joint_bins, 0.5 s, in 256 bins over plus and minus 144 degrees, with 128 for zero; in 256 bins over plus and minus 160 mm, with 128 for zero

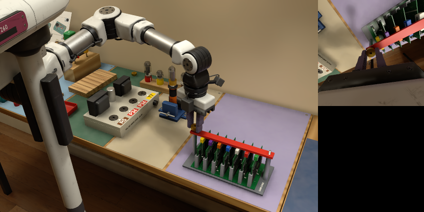R joints 13 99 93 110 82 85 -91, 418 -433 128, 0 0 -100, -52 -86 0, 25. Torso joints 645. Base. Camera -398 -576 751, 80 25 -55, 27 -96 -4

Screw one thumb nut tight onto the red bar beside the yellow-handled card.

128 126 126 128 130 130 185 1 128 128 128 128
